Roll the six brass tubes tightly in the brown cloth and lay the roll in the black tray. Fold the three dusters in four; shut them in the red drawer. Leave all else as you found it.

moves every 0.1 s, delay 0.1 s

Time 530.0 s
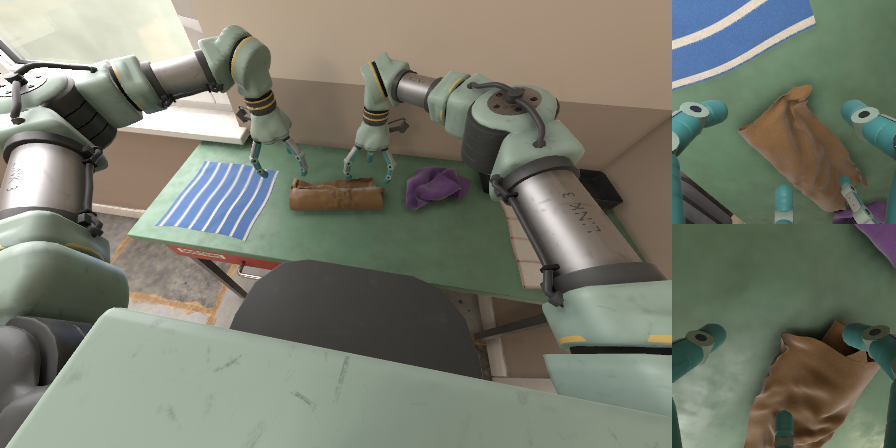C555 R526609375501600491487491401106t500440646i553531646m447531647e561539319 L468595365514599499505500600102t500560647i551470647m449470647e404539322 E510556

R493483490502497501500 L481498487498502487500
R492487488 L481499486498502487500
R490490487501497500500 L481498486499502487500
R488493485501498500500 L480498486499502487500
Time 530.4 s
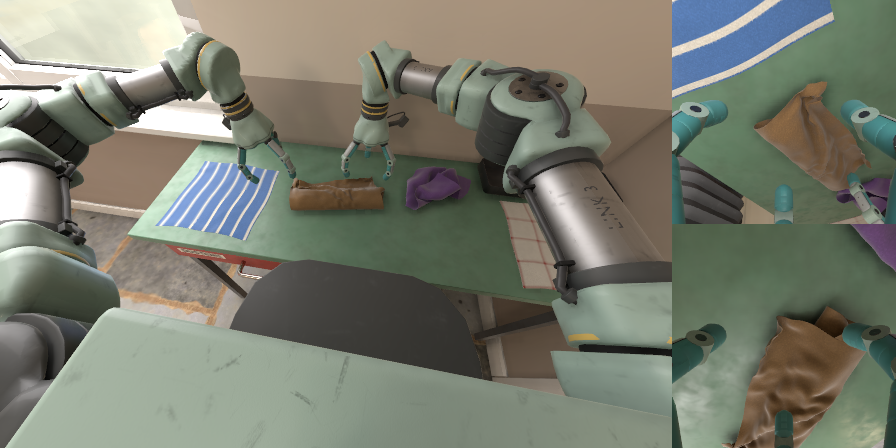C555 R523603372501600493490493401106t500440646i553531646m447531647e564535319 L462595361528596497508501600102t500560647i551470647m449470647e394543315 E510556

R487495484502497500500 L480498486499502486500
R486497483502497501500 L480498487498502486500
R486498482502497501500 L481498487498502487500
R485498482501497501500 L481498487499502487500
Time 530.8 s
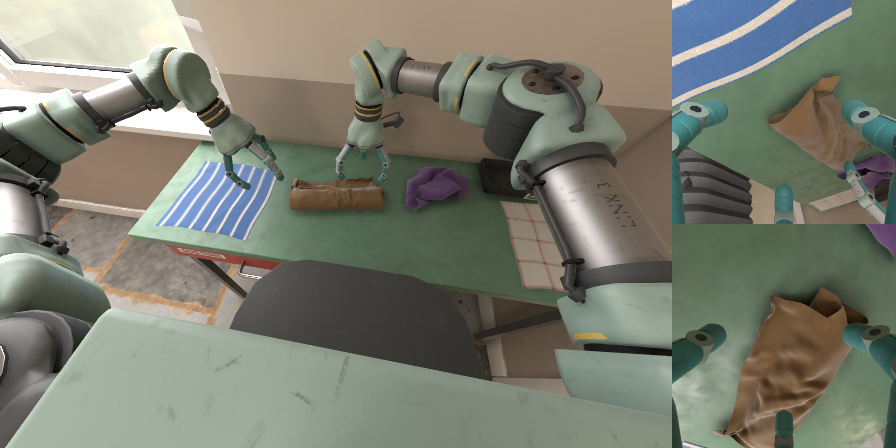C555 R520602368501600495493495400106t500440646i553531646m447531647e566533319 L456595357542591495510501600102t500560647i551470647m449470647e385547307 E510556

R485498482501497500500 L481498486499502487500
R485497483501497500500 L481499486499502487500
R485497482501497500500 L481498487499502487500
R485497482501497500500 L484499489499502489500
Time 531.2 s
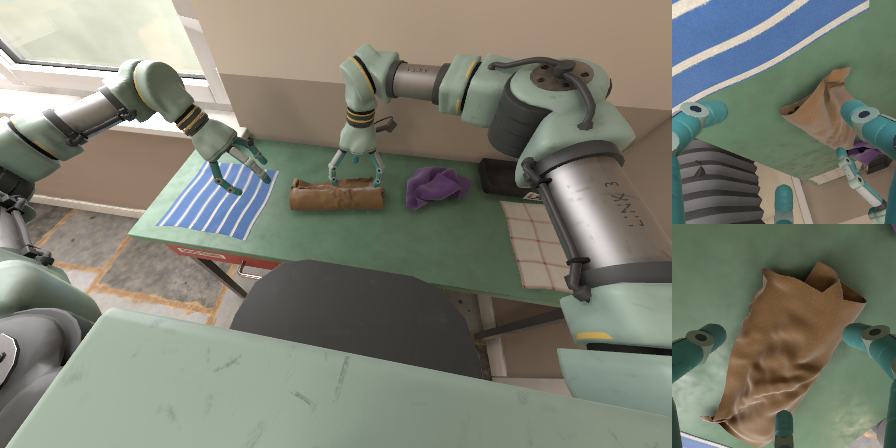C555 R515602363501600496496496400106t500440646i553531646m447531647e567532318 L451594353554584493512500599102t500560647i551470647m449470647e378549299 E510556

R486498482502497500500 L487498491499502491500
R485498483502497501500 L493498494499501494500
R485498483502497501500
R485498483
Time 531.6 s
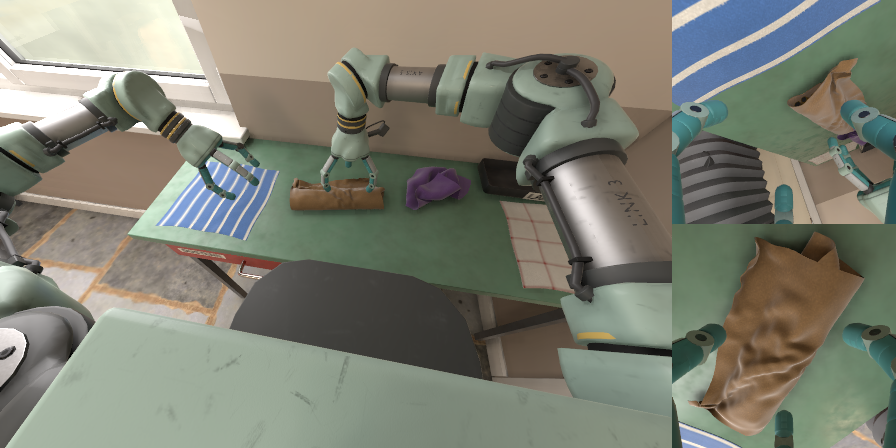C555 R510601358501600498499498400106t500440646i553531646m447531647e567531318 L446594350563577491514500599102t500560647i551470647m449470647e375550293 E510556

R486498483501497500500
R488498485
R490498487501498500500
hold
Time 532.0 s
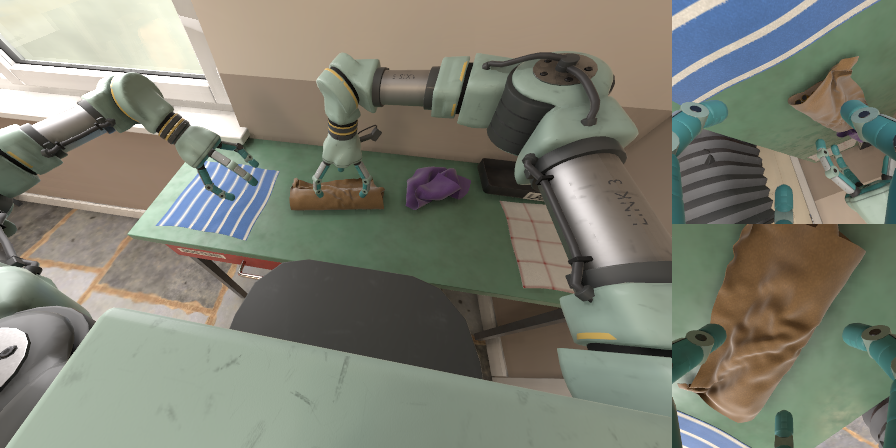C555 R505601353500600499502499400106t500440646i553531646m447531647e566531318 L446594350564576491514500599102t500560647i551470647m449470647e374550293 E510556

hold
hold
hold
hold
hold
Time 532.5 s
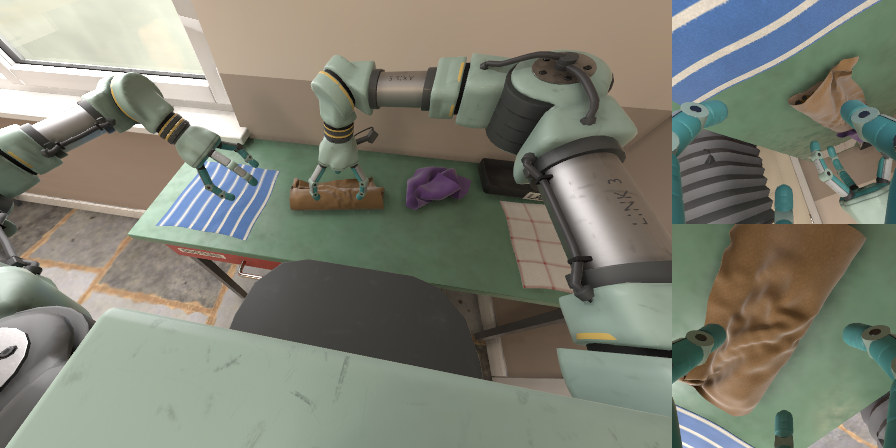C555 R504601351500600500503500400106t500440646i553531646m447531647e565531318 L446594350564576491514500599102t500560647i551470647m449470647e374550293 E510556

R500499499
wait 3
R501501499
R501503498
R501507498
